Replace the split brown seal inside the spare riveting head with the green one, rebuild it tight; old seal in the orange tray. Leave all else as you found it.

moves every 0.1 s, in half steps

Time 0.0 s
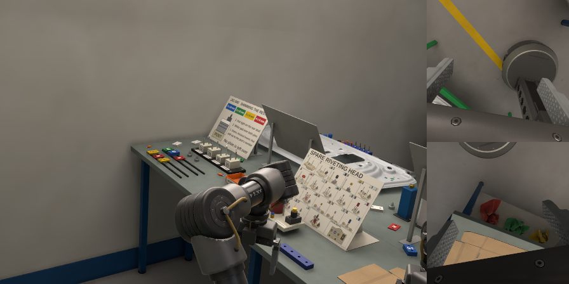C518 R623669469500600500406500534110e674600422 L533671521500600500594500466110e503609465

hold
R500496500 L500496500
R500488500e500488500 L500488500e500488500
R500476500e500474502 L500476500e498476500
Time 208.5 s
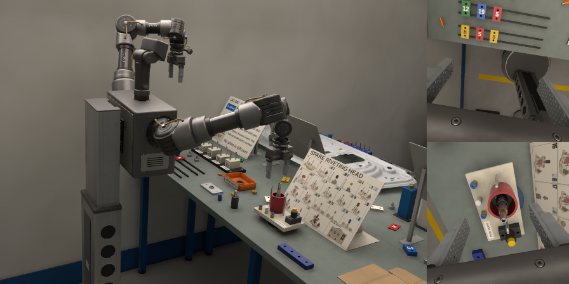C518 R578691726500600500585500553078e554605672 L458626871500600500548500412110e398564849

R413498583
R411500585
R411500585
R413500583
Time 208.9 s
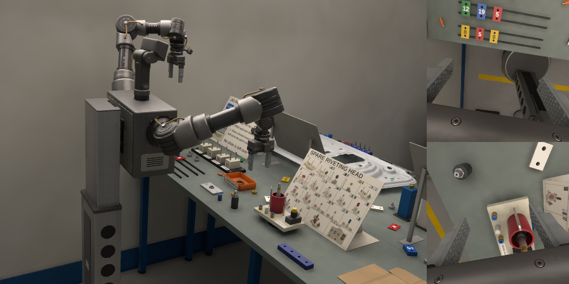C518 R560690742500600500585500553078e554603686 L458626871500600500548500412110e398564849

R413500583
R411500585e482490589
R413500585e477490593
R413502585e473494594
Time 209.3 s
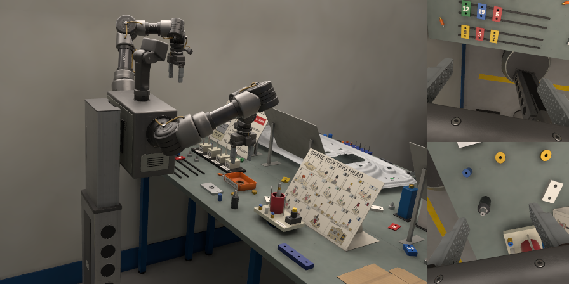C518 R540690762500600500585500553078e551601704 L458626871500600500548500412110e398564849

R413508583
R415520581
R422538576
R428562569
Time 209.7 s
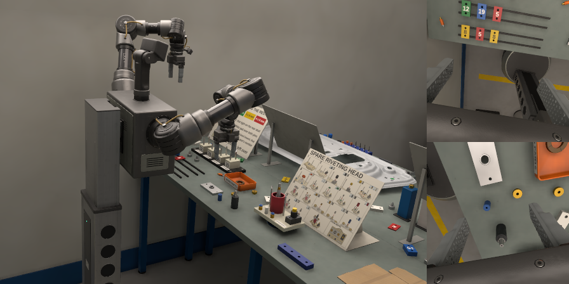C518 R524692776500600500585500553078e544603724 L458626871500600500548500412110e398564849

R444584555
R460600539
R477610523
R489612509
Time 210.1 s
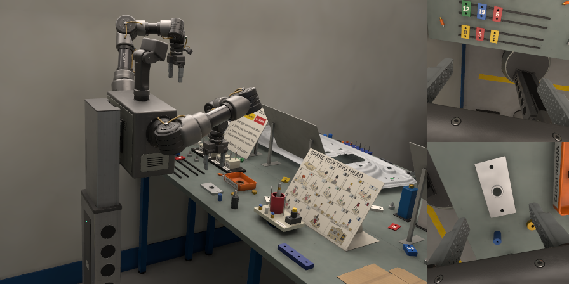C518 R513710787500600499585500553078e541618739 L457626871500600500548500412110e398564849

R496592502
R502564500e501542512
R500534500
hold
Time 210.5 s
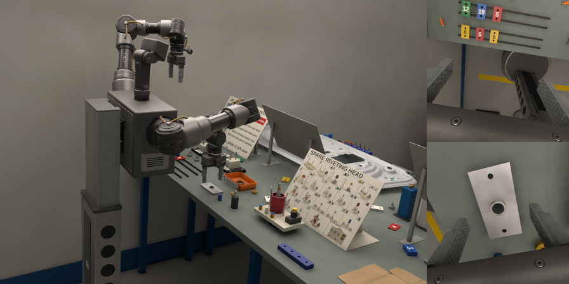C518 R512727787500600500585500553078e541628743 L458626871500600500548500412110e398564849

hold
R502500498
R502500498
hold
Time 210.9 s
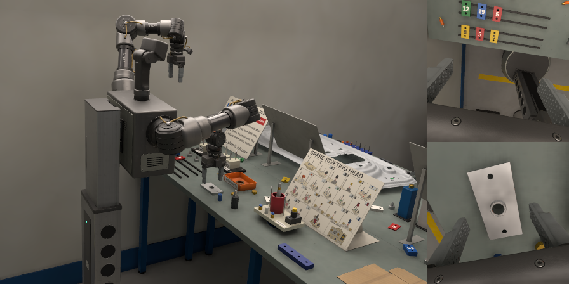C518 R512728787500600500585500553078e541628742 L458626871500600500548500412110e398564849

R500502500
R500510500
R500524500
R500534500
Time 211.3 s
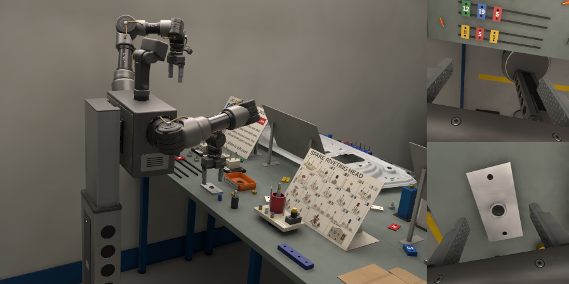C518 R512730787500600500585500553078e541630743 L458626871500600500548500412110e398564849

R500540500
R500536498
R502528498
R500516498
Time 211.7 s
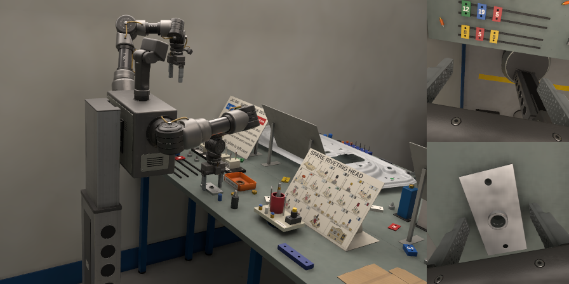C518 R513737787500600500585500553078e541636744 L458626871500600500548500412110e398564849

R500506500
hold
R500500500500500500474
hold
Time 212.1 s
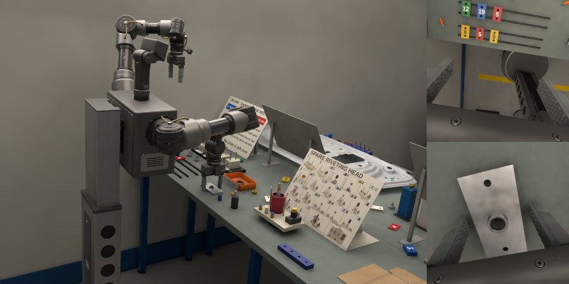C518 R513738787500600500585500553076e541636744 L458626871500600500548500412110e398564849

hold
hold
hold
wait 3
R500478500
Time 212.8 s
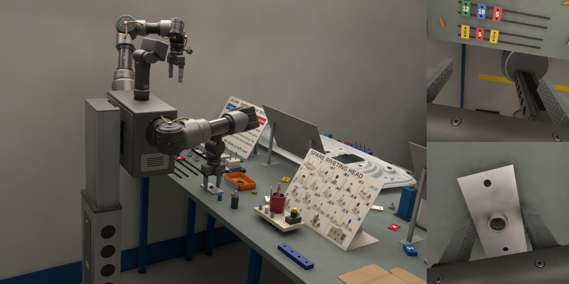C518 R512738787500600500585500553058e541636744 L458626871500600500548500412110e398564849

R500454500
R500428500
R500412498
R502396498
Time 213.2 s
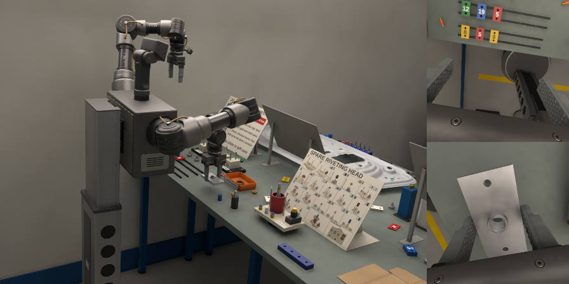C518 R513723787500600500585500553058e541627742 L458626871500600500548500412110e398564849

R503390496
R513390488
R523394477e502418451
R540404461e510426434
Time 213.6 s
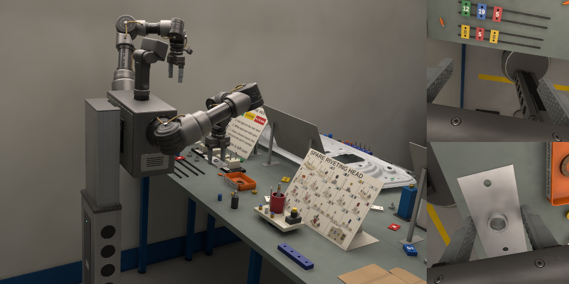C518 R516701784500600500585500553058e541610734 L458626871500600500548500412110e398564849

R552418447e517438421
R565440436
R574458429
R581478422
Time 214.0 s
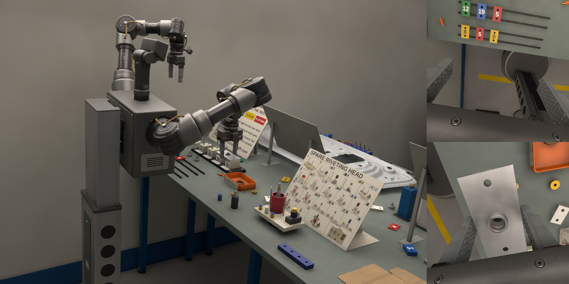C518 R530689771500600500585500553058e546601717 L458626871500600500548500412110e398564849

R581490420
R581496420
R581498420
R581500420
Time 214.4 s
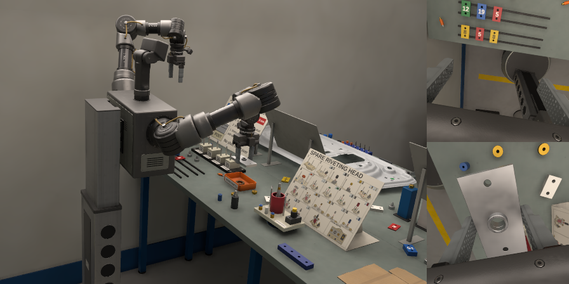C518 R547689755500600500585500553058e552601698 L458626871500600500548500412110e398564849

R581498420e508500418
R581498422
R581498422
R581498422
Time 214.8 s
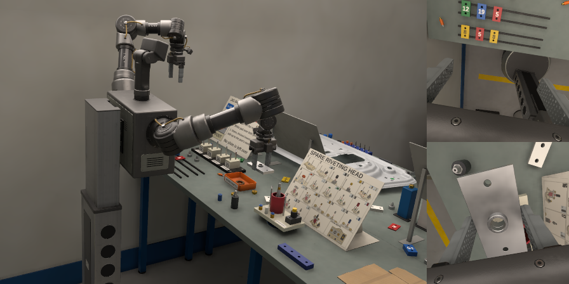C518 R562689741499600500585500553058e554603682 L458626871500600500548500412110e398564849

R581500420
R577504422
R572510429
R551522452
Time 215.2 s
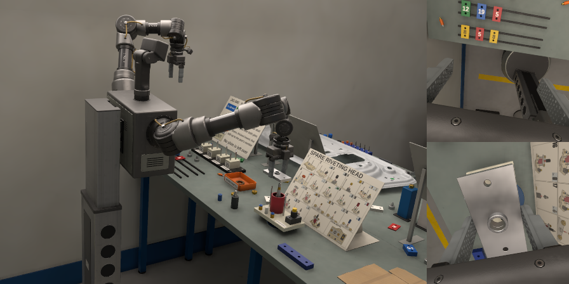C518 R579690724499600500585500553058e554606670 L458626871500600500548500412110e398564849

R525532475
R507524495
hold
hold
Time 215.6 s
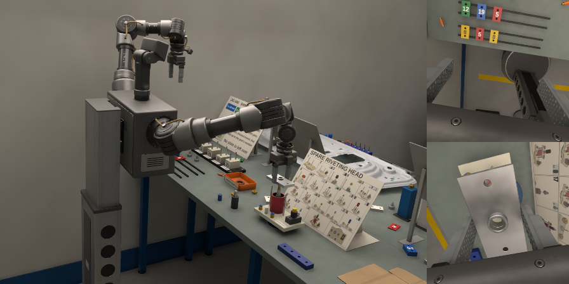C518 R581695722500600500585500553058e555609669 L458626871500600500548500412110e398564849

R498498500
hold
R500510500e500500502
R498530500e504512502
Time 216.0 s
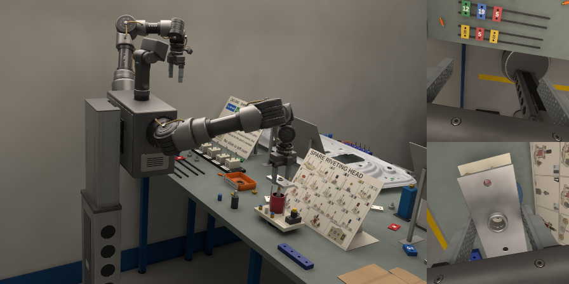C518 R581695722500600500585500553058e556609669 L458626871500600500548500412110e398564849

R498546500e508522501
R498552498
R500538498
R500520500
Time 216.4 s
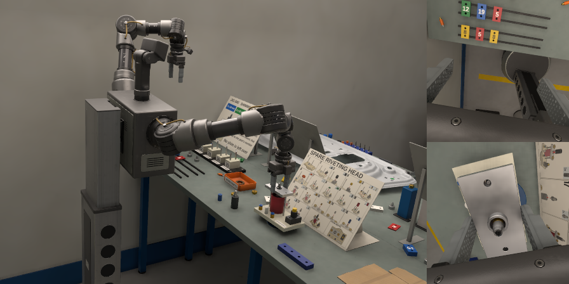C518 R581705722500600500585500553058e557614670 L458626871500600500548500412110e398564849

R500502500
hold
hold
hold
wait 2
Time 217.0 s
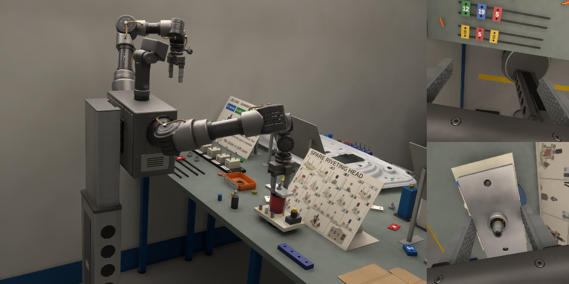C518 R581705722500600500585500553058e558614670 L458626871500600500548500412110e398564849

R500500500
R500502500
R500504500
R500504500
R500506500
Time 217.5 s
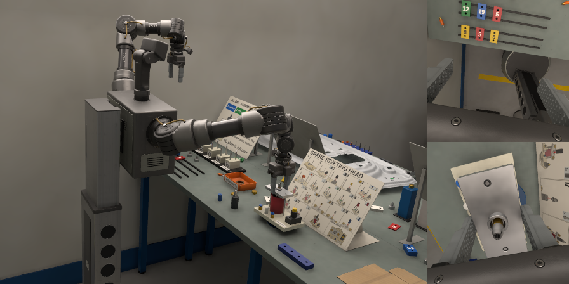C518 R581706722500600500585500553058e558615670 L458626871500600500548500412110e398564849

R500506500
R500508500
R500508500
R498510500
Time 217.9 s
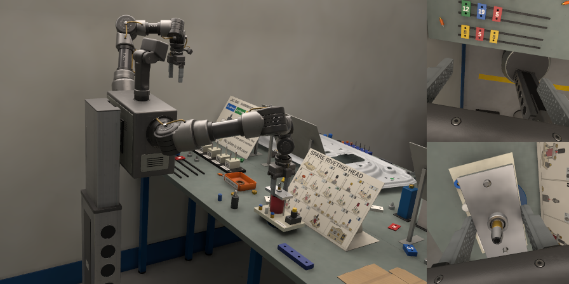C518 R581708722500600500585500553058e558616670 L458626871500600500548500412110e398564849

R498506500
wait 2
R500498500
hold
R500500500500500500517
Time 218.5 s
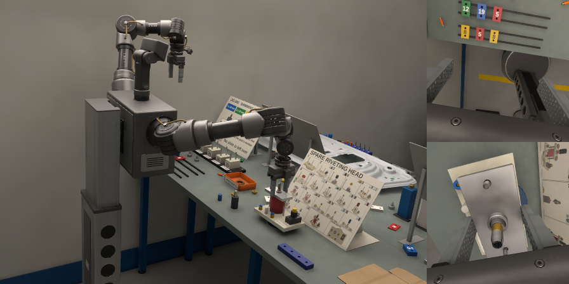C518 R581709722500600500585500553058e558616670 L458626871500600500548500412110e398564849

hold
hold
hold
hold
hold
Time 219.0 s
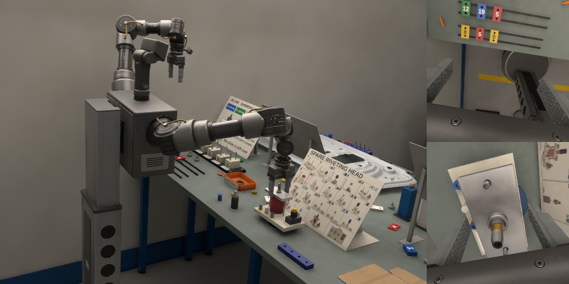C518 R581709722500600500585500553075e558616670 L458626871500600500548500412110e398564849

R500490500
R500470500
R500446500
R498426500
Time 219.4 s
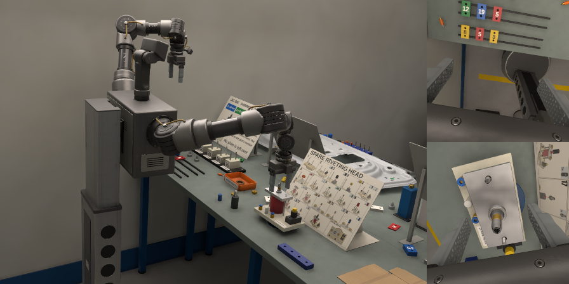C518 R582704722500600500585500553075e557613669 L458626871500600500548500412110e398564849

R494422515
R487432544
R479456575500500500467
R473480598
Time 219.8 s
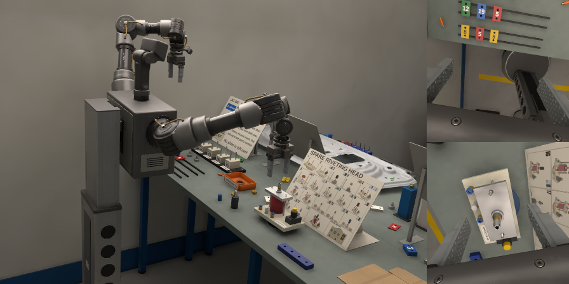C518 R579690730500600500585500553075e555606675 L458626870500600500548500412110e398564849

R472494606e499488595
R471500608
R470502606
R470504606
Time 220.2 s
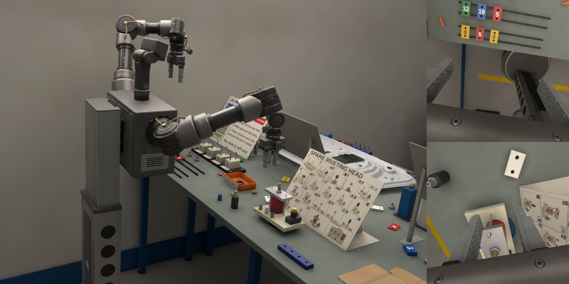C518 R573690752500600500585500553042e554605695 L458626871500600500548500412110e398564849

R470510606
R470522604
R473540596
R478558585
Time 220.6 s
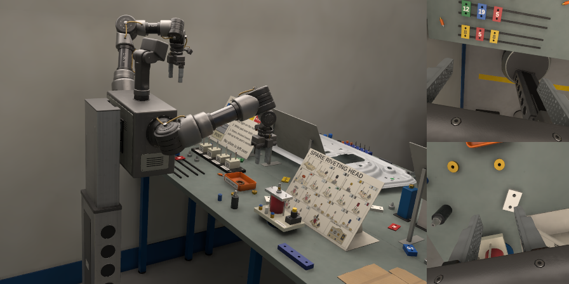C518 R566696775500600500585500553042e551609715 L458626871500600500548500412110e398564849

R482578567
R488594548
R491604529
R498606514
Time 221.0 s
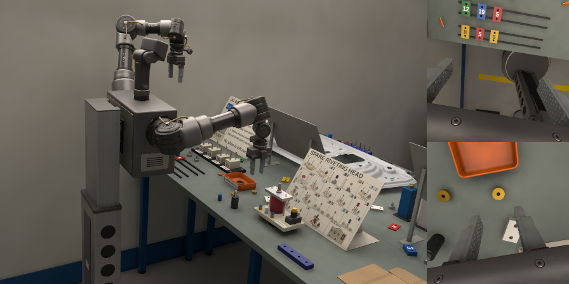C518 R563715784500600500585500553042e549622728 L458626871500600500548500412110e398564849

R501592506
R500570502
R498540500
R500516498
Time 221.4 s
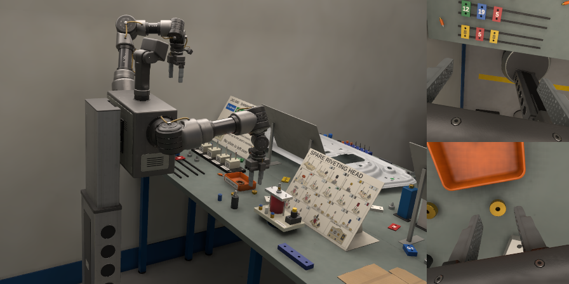C518 R563727785500600500585500553042e550632730 L458626871500600500548500412110e398564849

hold
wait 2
R500500500
hold
R500506500
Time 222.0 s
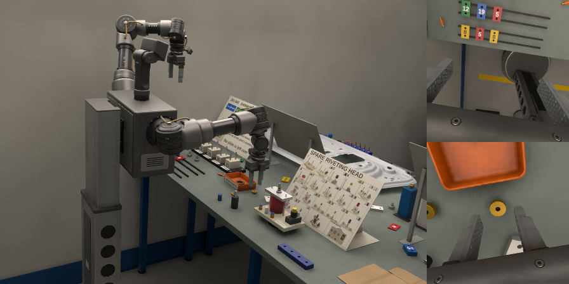C518 R563728785500600500585500553042e550632730 L458626871500600500548500412110e398564849

R500518498
R500530498
R502538498
R502538498
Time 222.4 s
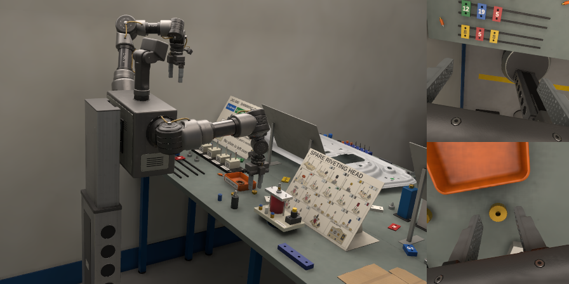C518 R563733784500600500585500553042e550636730 L458626871500600500548500412110e398564849

R500532498
R500522498
hold
R500502500
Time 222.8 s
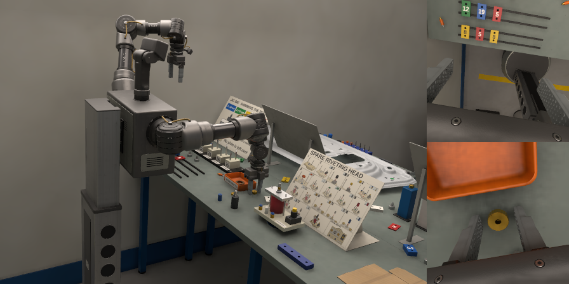C518 R564738784500600500585500553042e550640731 L458626871500600500548500412110e398564849

hold
R500500500500500500476
hold
hold
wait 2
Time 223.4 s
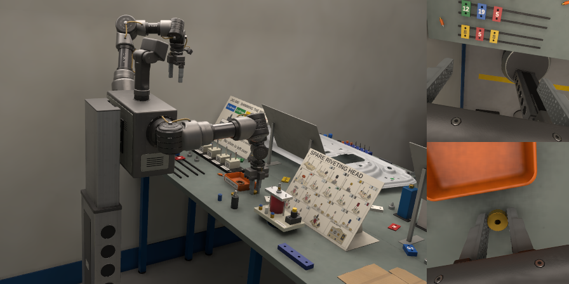C518 R564738784500600500585500553024e550640731 L458626871500600500548500412110e398564849

hold
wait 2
R500476500
R500450500500498500500
R500422500500496500500
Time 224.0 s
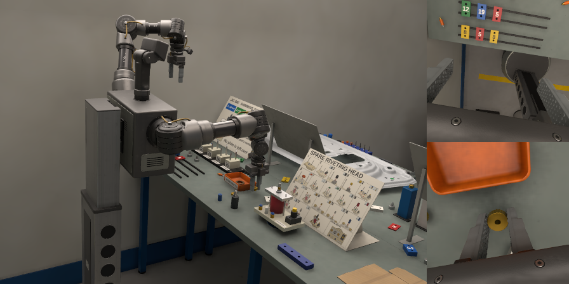C518 R564732784500600500584500554024e550636730 L458626871500600500548500412110e398564849

R498406498500492500500
R500390496500484500500
R501384490498476500500
R505386475498472502500
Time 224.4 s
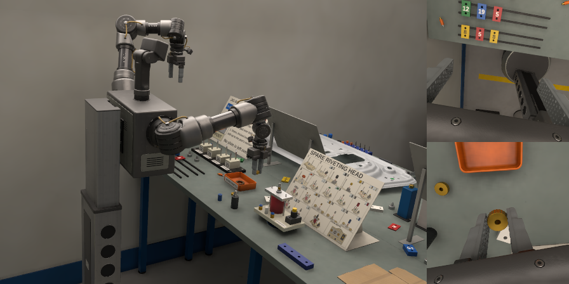C518 R564712783501600500578499562024e550621727 L458626871500600500548500412110e398564849

R509392459498470502500
R514406434500468500500
R518424411500466500500
R522450395500468502500e508448402
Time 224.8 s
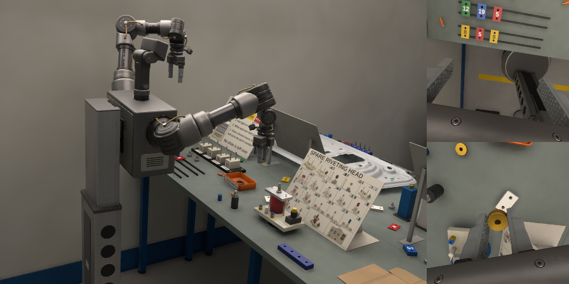C518 R567691769501600501560499580024e550606713 L458626871500600500548500412110e398564849

R525470386498472502500
R524486384498474500500
R524496384500474500500
R524506382500474500500
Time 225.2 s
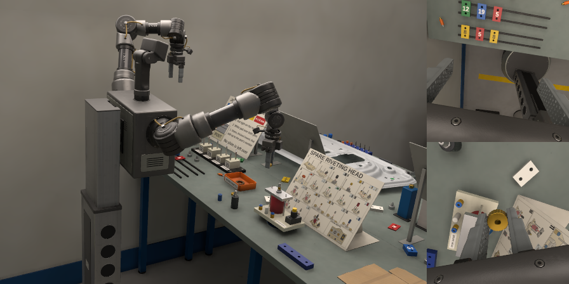C518 R572689745500600501543499590024e552600692 L458626871500600500548500412110e398564849

R523514390500476500500
R515534424498480500500
R508554463498486500500
R503558492498492500500
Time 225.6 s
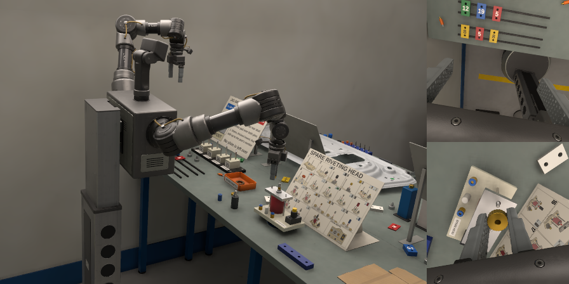C518 R575697731500600500532500595024e554603678 L458626870500600500548500412110e398564849

R500548500
R498526502
hold
hold
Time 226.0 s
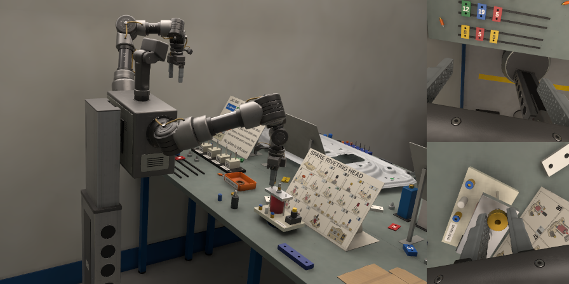C518 R575702732500600500531500595024e556607679 L458626871500600500548500412110e398564849

hold
hold
hold
R500500500
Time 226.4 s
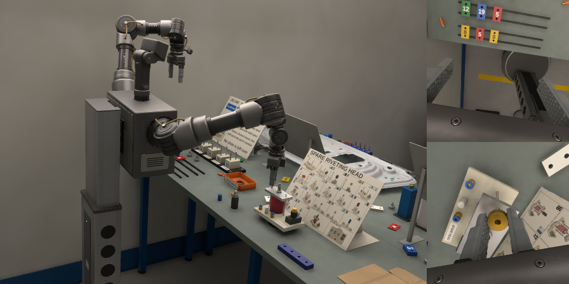C518 R575702732500600500531500595024e556607678 L458626871500600500548500412110e398564849

hold
R500502498
R500506500
R500510500
R500510500
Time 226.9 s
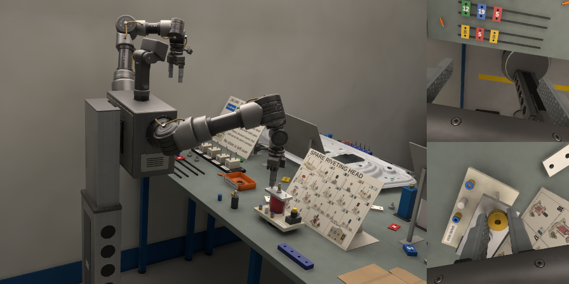C518 R575703732500600500531500595024e556608679 L458626871500600500548500412110e398564849

R500508500
R500508500
R500510500
hold
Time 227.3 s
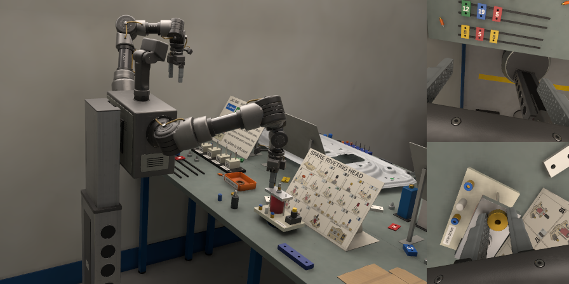C518 R575705732500600500531500595024e557609679 L458626871500600500548500412110e398564849

R500504500
hold
hold
R500500500500546500500
R500500500500594500500e503510496
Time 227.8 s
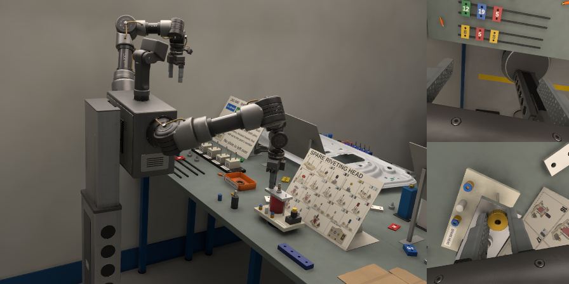C518 R575705732500600500541500591024e557610679 L458626871500600500548500412110e398564849

R500500500500620500500
R500500500500620500500
R500500502500622500500
R500500502500620500500e505516495
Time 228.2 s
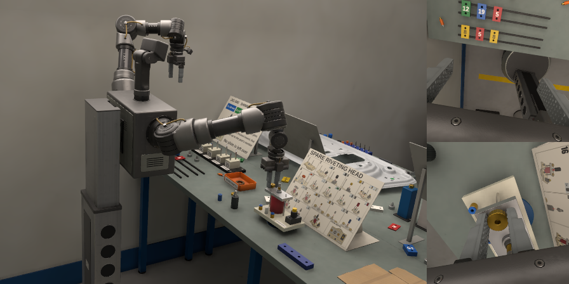C518 R575705732500600500596500529024e558614677 L458626871500600500548500412110e398564849

R500500502502620500500
R500500502500622500500
R500500502500620500500e503512496
R500500502500622500500e498494502
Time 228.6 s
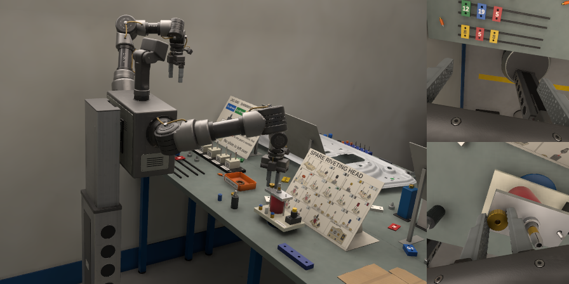C518 R575706732500600500585500447024e559617676 L458626871500600500548500412110e398564849

R500500502500622500500
R502500502500622500500e502506496
R502500500500620500500e500498498
R502500500500620498500e498492502
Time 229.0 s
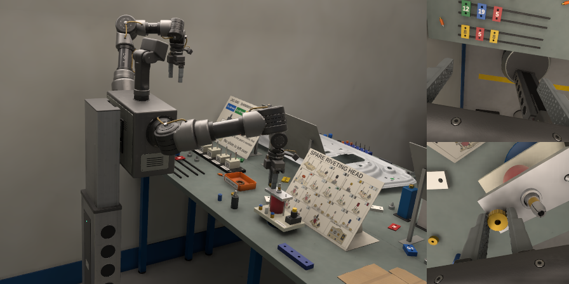C518 R575706732499600500525500403024e559616676 L458626871500600500548500412110e398564849

R502500500500620498500
R502500500500622500500e500500500
R502500500500622500500e498496502
R502500500500622500500
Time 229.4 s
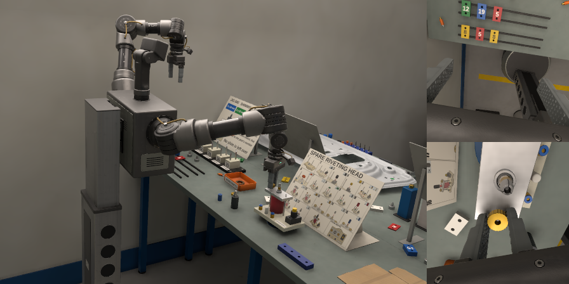C518 R575706732500600500435500424024e559616676 L458626871500600500548500412110e398564849

R502500500500620500500e502508498
R500500500500620500500e498494502
R500502500500622500500
R500502500500622500500e502506500
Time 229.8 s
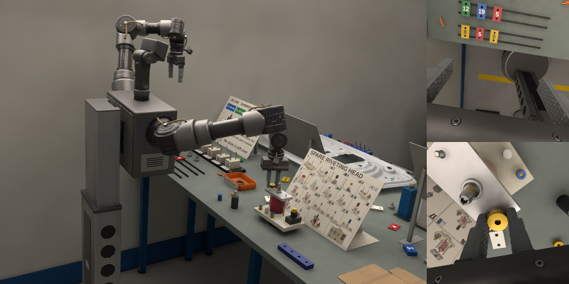C518 R575706732500600500400500499024e559617676 L458626871500600500548500412110e398564849

R500502500500620500500e500498500
R500502500500620500500e498494502
R500502500500620500500
R500502500500614500511
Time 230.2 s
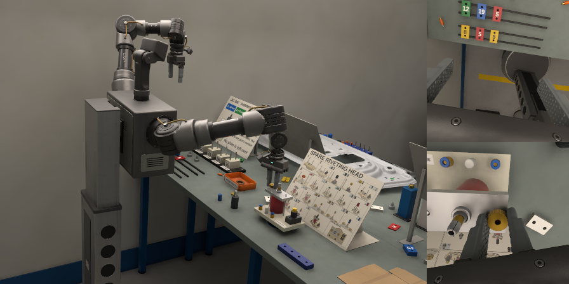C518 R575706732500600500434500575024e559617676 L458626871500600500548500412110e398564849

R500502500500574500500
R500502500500532500500
hold
R498498500500492500500
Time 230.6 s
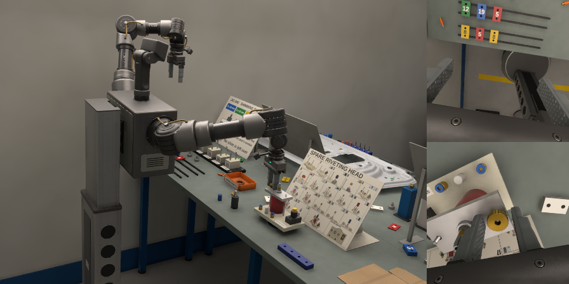C518 R575706732500600500462500593035e560619676 L458626871500600500548500412110e398564849

R498498500500452500500e498490500
R500500500500410500500
R500500500500386500500e495480505
R500498500500380500500
